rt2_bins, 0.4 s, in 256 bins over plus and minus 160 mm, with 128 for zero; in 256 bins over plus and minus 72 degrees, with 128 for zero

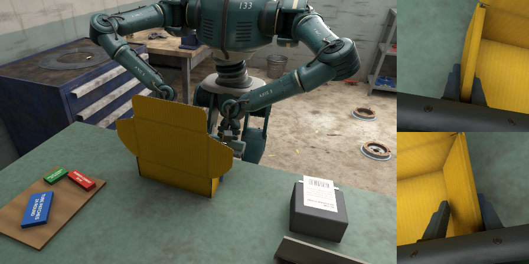R 479 -116 32, 49 0 -87, -3 -100 -1, 43. L 488 103 26, 52 -3 -86, -4 -100 1, 10. Base. Camera 1086 275 592, -78 -31 -55, -37 93 0

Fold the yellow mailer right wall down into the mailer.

0 128 122 130 127 126 128 221 128 128 128 128 128 128 236 128 128 128
